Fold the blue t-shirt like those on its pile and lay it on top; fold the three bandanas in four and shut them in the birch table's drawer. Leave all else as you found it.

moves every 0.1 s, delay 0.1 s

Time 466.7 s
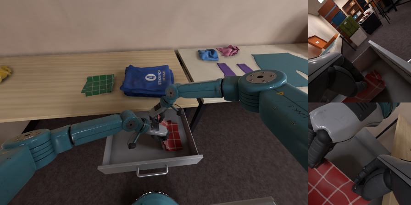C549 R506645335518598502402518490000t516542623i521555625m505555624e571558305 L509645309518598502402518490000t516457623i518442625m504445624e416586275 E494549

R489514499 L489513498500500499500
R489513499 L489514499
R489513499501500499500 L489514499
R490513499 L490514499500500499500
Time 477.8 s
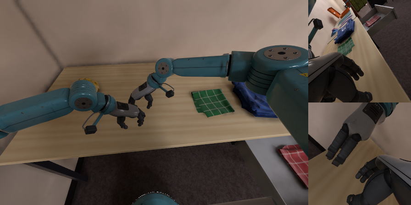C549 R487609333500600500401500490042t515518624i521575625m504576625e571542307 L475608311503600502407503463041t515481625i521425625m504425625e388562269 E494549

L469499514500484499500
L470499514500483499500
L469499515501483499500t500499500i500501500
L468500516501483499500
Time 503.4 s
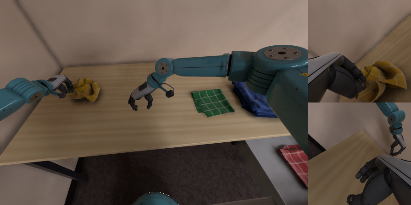C549 R487609333500600500401500490042t515518624i521575625m504576625e571542306 L391606361496594534511535407000t515456622i521444625m504448623e376563251 E494549

L504487501503501501500
L505487501504500500500
L505487502504500500500
L504488501503501500500
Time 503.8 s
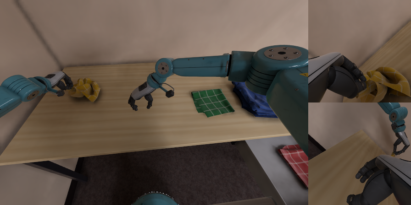C549 R487609333500600500401500490042t515518624i521575625m504576625e571542307 L393600361496592539510540409000t515456622i521444625m504448623e376563250 E494549

L503490501502501500500
L502493501502500500500
L501496501
L501499500
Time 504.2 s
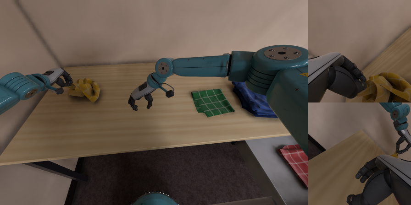C549 R487609333500600500401500490042t515518624i521575625m504576625e571542307 L394596362496591542510542410000t515456622i521444625m504448623e376562250 E494549

hold
hold
hold
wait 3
R502498502500503501500 L501492500501500500500
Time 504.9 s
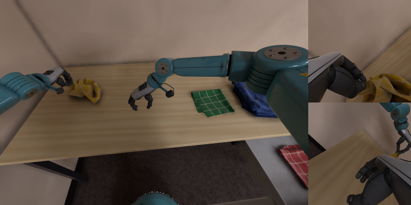C549 R487609333500600500401500490042t515518624i521575625m504576625e571542307 L394596362496591542510542410000t515456622i521444625m504448623e376562250 E494549

R505496504500507501500i500501500 L502484501503500501500
R508493506500512502500 L504474502505500501500e497491499
R510492507500515502500t500499500 L505468502506500501500
R511491508500517503500 L506464502506500501500
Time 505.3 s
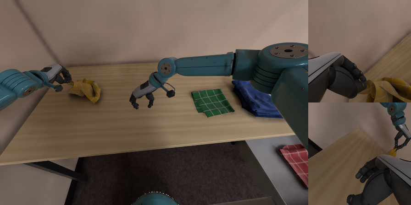C549 R489607335498600500400498503042t515518624i521576625m504576625e576538306 L395588363495588547509547412000t515456622i521444625m504448623e375559250 E494549

R511491508500517503500m500501500 L506465502506500500500
R511491508500517502500 L506464502507500500500
R511491509501517502500e506473495 L506465502507500501500
R511491508501516502500 L507465501507500501500
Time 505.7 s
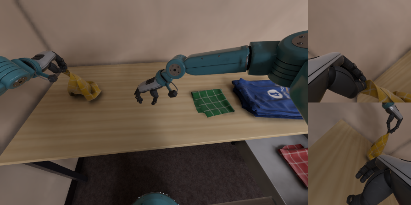C549 R494603339494600502405494530043t515518624i521576625m504576625e581530304 L398572364494583556509556418000t515456622i521444625m504448623e374557250 E494549

R511490507501516503500e505476494 L508465501506501501500
R511490506502516503500e508484494 L509465501506500500500
R511489506502515504500e514494494 L510465500506500500500
R510489506502515504500e517503495 L510465499505500501500
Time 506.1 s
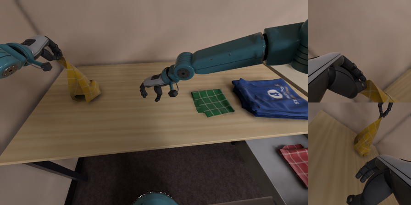C549 R498599342491599506413490548043t515518624i521576625m504576625e584523301 L401559365494578562508563422000t515456622i521444625m504448623e375554252 E494549

R510490506502515503500e517509496 L510465499505500501500
R510489506503515503500e517507495 L509465500506500500500
R511489506503515504500 L509465500506500500500
R510489505502514505500 L510466499505500501500
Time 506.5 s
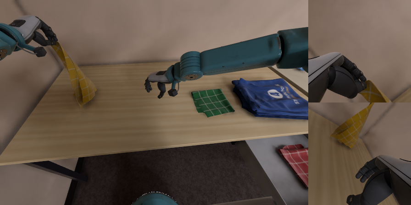C549 R502594344488599512426483565043t515518624i521576625m504576625e591526299 L405544364493573568508569428000t515456622i521444625m504448623e376551255 E494549

R510490505501513506500 L511469499504500501500
R509491504498510509500 L512473499504500500500
R507492503496508513500 L514477498503500500500
R506493502495506515500 L514479498502500500500
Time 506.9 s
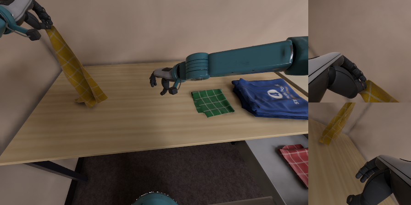C549 R506590346479597513440477577043t515518624i521576625m504576625e598530297 L410531364493569572507573432000t515456622i521444625m504448623e378549259 E494549

R507493502495506515500 L514479498502500500500e505491509
R507493502495506515500 L514479498502500501500e505490509
R506494501495506516500 L514479497503500501500
R506494501495506516500 L515480498
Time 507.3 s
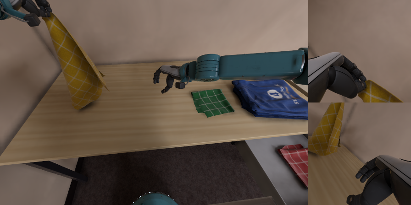C549 R508587347459591509453471583043t515518624i521576625m504576625e605537293 L416522363492566574506575434000t515456622i521444625m504447623e380545264 E494549

R507494502495506515500 L514479498502500500500
R507493502495506515500 L514480498502500500500
R506493501495506515500 L514480497502500500500
R505494501495506516500 L514479498502500500500
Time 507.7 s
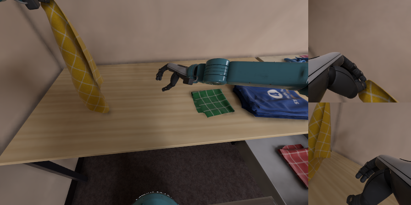C549 R510584347441580507468468589043t515518624i521576625m504576625e611544289 L422514362492564576506577436000t515456622i521444625m504447623e384542268 E494549

R505495501495506516500 L514479498502500500500
R506495501495507515500 L515481497502500500500
R505494500495507515500 L518483497502500500500
R505494500495506515500 L521485496502500500500
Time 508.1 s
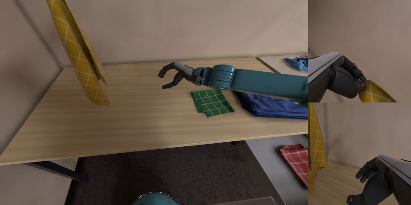C549 R512580348424564509486470594043t515518624i521576625m504576625e614553284 L429504361492562578506579439000t515456622i521444625m504447623e388538273 E494549

R504495499495506516500 L523488496e511489510
R504496499496506516500 L525489496502500501500
R504496499496506515500e502523488 L525490496
R504495499495506515500e501521489 L525490495501500500500
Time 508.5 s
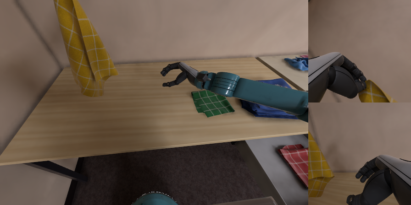C549 R513577347412546512500475597043t515518624i521576625m504576625e616562279 L439499360492560580506580440000t515456622i521444625m504447623e393534277 E494549

R503495499495506515500 L525490495
R503496499495506516500 L525490496501500500500
R503495499495506516500 L525489496
R502495498495506515500 L525490495501500500500
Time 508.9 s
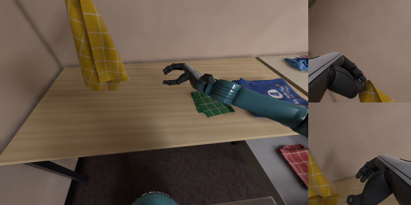C549 R514575347406529516512483598043t515518624i521576625m504576625e615572274 L448495358492559580506581441000t515456622i521444625m504447623e400530282 E494549

R502495499495507515500 L525490495501500500500
R502496499495507516500 L525490495501500500500
R502496498495506515500 L524490495
R502497498496505512500 L520491496501500501500e513489504
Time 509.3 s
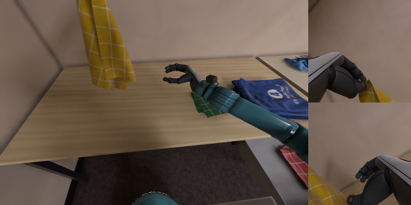C549 R515572347403509524523494597043t515518624i521576625m504576625e611584268 L459491356492558581506581442000t515456622i521444625m504447623e408526286 E494549

R502497499498504509500 L515494497
R500498500499502505500 L507497499501500500500m500505498
R499500500
L500500501
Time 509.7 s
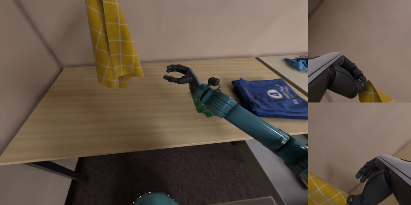C549 R515571347404500528528500596043t515518624i521576625m504576625e608589266 L464489355491557582506582443000t515456622i521444625m504447623e411524287 E494549

R500500500 Li499517493
hold
hold
Lt504480491
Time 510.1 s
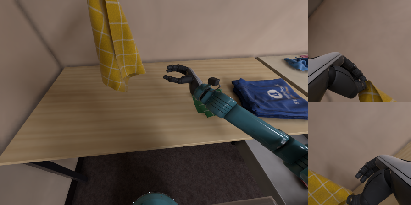C549 R515571347404500528528500596043t515518624i521576625m504576625e608589266 L464489355491557582506582443000t514456622i520444625m504448623e411524287 E494549

hold
hold
Lm501506497
hold
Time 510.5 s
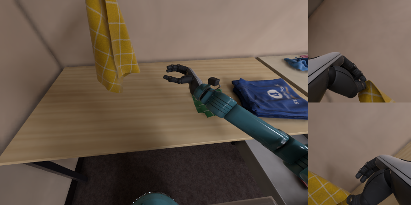C549 R515571347404500528528500596043t515518624i521576625m504576625e608589266 L464489355491557582506582443000t514456622i520444625m504447624e411524287 E494549

hold
hold
hold
hold
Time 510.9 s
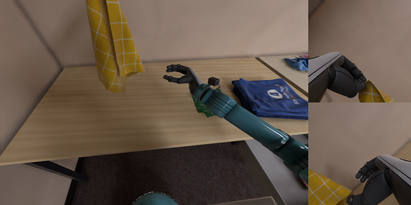C549 R515571347404500528528500596043t515518624i521576625m504576625e608589266 L464489355491557582506582443000t514456622i520444625m505448624e411524287 E494549

hold
hold
hold
hold
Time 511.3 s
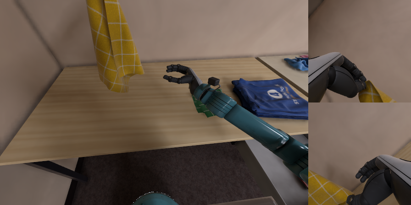C549 R515571347404500528528500596043t515518624i521576625m504576625e608589266 L464489355491557582506582443000t514456622i520444625m505448624e411524287 E494549

hold
hold
hold
hold
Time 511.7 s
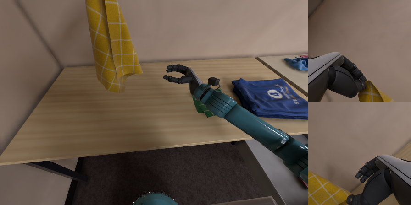C549 R515571347404500528528500596043t515518624i521576625m504576625e608589266 L464489355491557582506582443000t514456622i520444625m505448624e411524287 E494549

hold
hold
hold
hold
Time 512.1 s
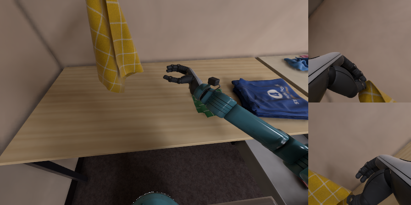C549 R515571347404500528528500596043t515518624i521576625m504576625e608589266 L464489355491557582506582443000t514456622i520444625m505448624e411524287 E494549

hold
hold
hold
hold
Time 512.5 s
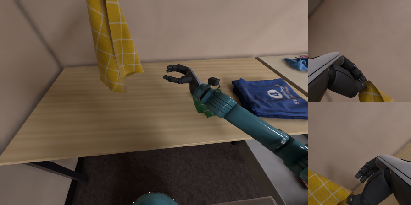C549 R515571347404500528528500596043t515518624i521576625m504576625e608589266 L464489355491557582506582443000t514456622i520444625m505448624e411524287 E494549

hold
hold
hold
hold
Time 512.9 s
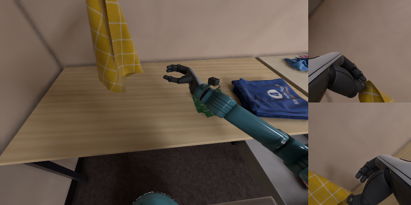C549 R515571347404500528528500596043t515518624i521576625m504576625e608589266 L464489355491557582506582443000t514456622i520444625m505448624e411524287 E494549

hold
Ri500501500
R502501498500503500500 L503500500
R503503497500507500500t500499500e496510493 L506500501500499500500
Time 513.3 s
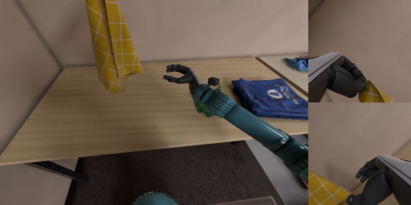C549 R516571347404500528528500596044t515518624i521576625m504576625e608590265 L464489355491557582506582443000t514456622i520444625m505448624e411524287 E494549

R505505495500511500500 L510500502500498500500
R507505493500513500500m500501500 L513499503500497500500
R508506493500515500500 L515499503500497500500
R508506493500516500500t500499500i500501500m500501500 L515500502500497500500
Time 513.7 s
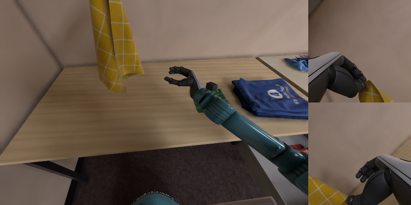C549 R519573345411500546546500589045t515517624i521577625m504577625e603597259 L469489356488557581508582443000t514456622i520444625m505448624e417522289 E494549

R507506493500516500500 L515501503500497500500
R507506493500515500500m500501500 L514500503500497500500
R507506493500515500500 L514499503500497500500
R506506493500515500500t501499500i500501500e474517484 L515499503500497500500
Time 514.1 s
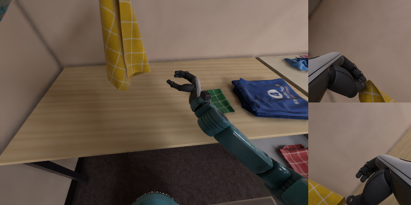C549 R522575343422500562562500578046t515516624i521577625m504578625e593606251 L474489357485557581510582443000t514456622i520444625m505448624e424520290 E494549

R504506495500516500500e472515487 L516500503500497500500
R502506497500516501500 L516501503500497500500
R499506500500515501500 L517500504501496500500
R496506501500515500500t500499500 L519500504501496500500
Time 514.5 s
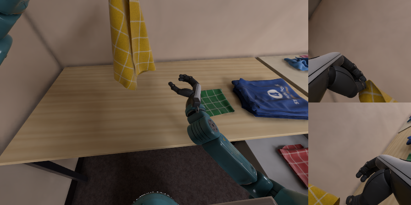C549 R524578342438500578578501562048t515516624i521578625m504578625e580612246 L481489359482557580513582444000t514456622i520444625m505448624e432518291 E494549

R495505502500515500500 L520500504500496500500e522492499
R495506502500515500500 L519501503500496500500e522490498
R495506502501515500500 L519501503500496500500e524488497
R494506502500516500500i500501500m500501500 L520501504500496500500e523487495
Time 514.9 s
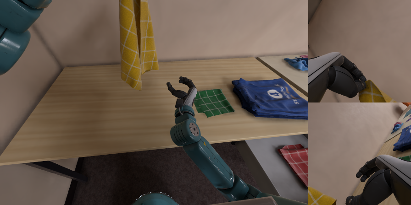C549 R523581343459500591591500541048t515515624i521578625m504578625e565615245 L490490361476557578517582445000t514456622i520444625m505448623e442515291 E494549

R495505503500516500500 L520500504500496500500e523486493
R495505503500515500500 L518500503500496500500e522486492
R496505502500512500500e481497508 L515500503500497500500e520490493
R497503501500508500500e489497510 L511500502501498500500e515493495
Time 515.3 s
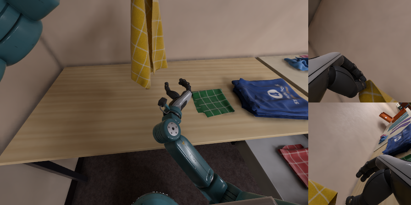C549 R522582344477500597597500523049t515515624i522579625m504579625e553614247 L496490362472557577519582446000t515456622i520444625m505448623e451509287 E494549

R498502501500504500500 L506500501
L502500500500500500500
hold
hold
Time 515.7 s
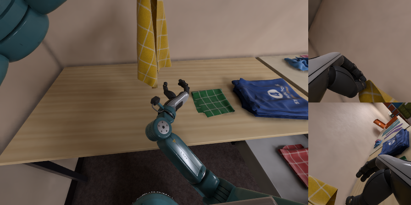C549 R522583344483499599599500517049t515515624i522579625m504579625e552614249 L498489362471557577520582447000t515456622i520444625m505448623e453508287 E494549

hold
hold
hold
R501500500
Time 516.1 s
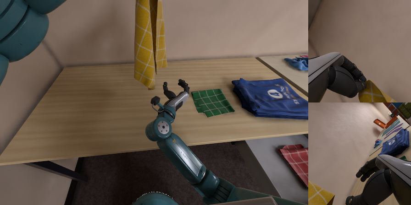C549 R522583344483499598598500517049t515515624i522579625m504579625e552614249 L498489362471557577520582447000t515456622i520444625m505448623e453508287 E494549

hold
hold
hold
hold
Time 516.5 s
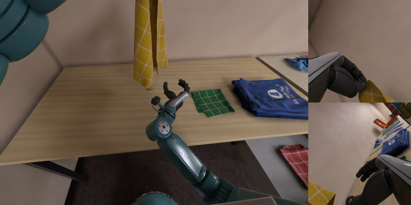C549 R522583344483500598598500517049t515515624i522579625m504579625e552614249 L498489362471557577520582446000t515456622i520444625m505448623e453508287 E494549

hold
hold
hold
hold
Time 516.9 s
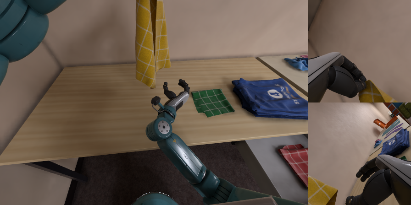C549 R522583344483500598598500517049t515515624i522579625m504579625e552614249 L498489362471557577520582446000t515456622i520444625m505448623e453508287 E494549

hold
hold
hold
hold
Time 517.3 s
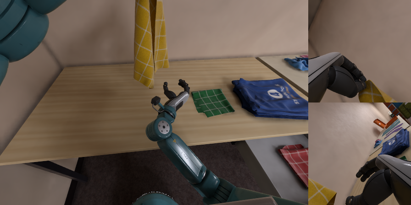C549 R522583344483500598598500517049t515515624i522579625m504579625e552614249 L498489362471557577520582446000t515456622i520444625m505448623e453508287 E494549

hold
hold
hold
hold
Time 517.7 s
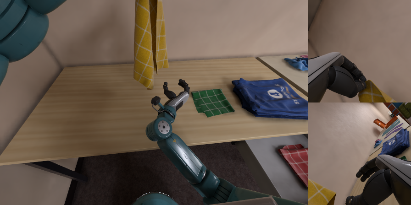C549 R522583344483500598598500517049t515515624i522579625m504579625e552614249 L498489362471557577520582446000t515456622i520444625m505448623e453508287 E494549

hold
hold
hold
hold
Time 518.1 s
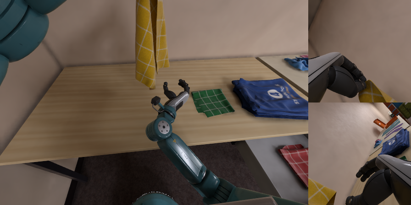C549 R522583344483500598598500517049t515515624i522579625m504579625e552614249 L498489362471557577520582446000t515456622i520444625m505448623e453508287 E494549

hold
hold
hold
hold
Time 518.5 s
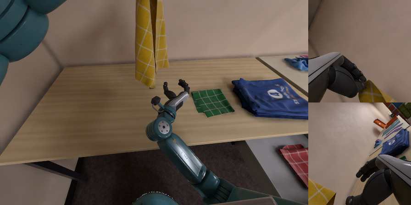C549 R522583344483500598598500517049t515515624i522579625m504579625e552614249 L498489362471557577520582446000t515456622i520444625m505448623e453508287 E494549

hold
hold
hold
hold
hold
